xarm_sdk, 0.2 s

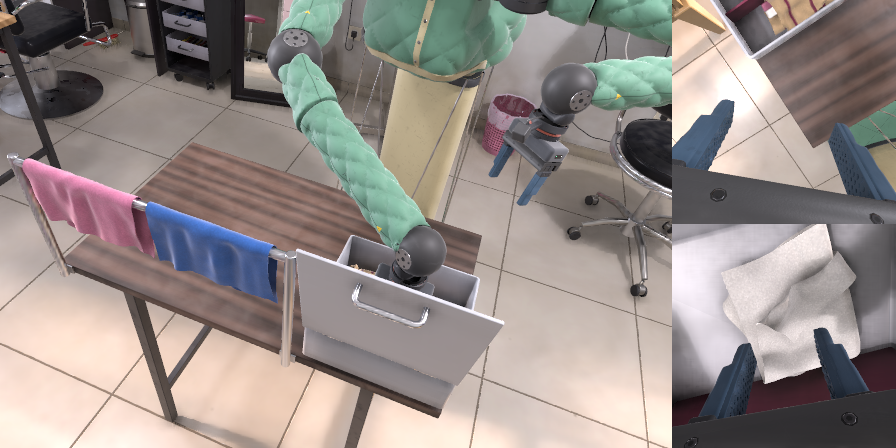R 756 384 844, 3 -10 -99, 28 -95 11, 50. L 488 458 1072, 17 -10 -98, -49 -87 0, 80. Camera 1330 587 1653, -62 -38 -69, -60 80 10
right.set_servo_cartesian([755.6, 384.3, 844.3, 173.7, -0.2, 16.2])
right.set_gripper_position(384)
left.set_servo_cartesian([487.5, 457.6, 1071.7, 180.0, -11.4, -29.0])
left.set_gripper_position(621)

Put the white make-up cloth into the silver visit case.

right.set_servo_cartesian([747.8, 375.5, 866.5, 176.7, -0.3, 16.2])
left.set_servo_cartesian([487.5, 457.8, 1071.7, 180.0, -11.4, -29.0])
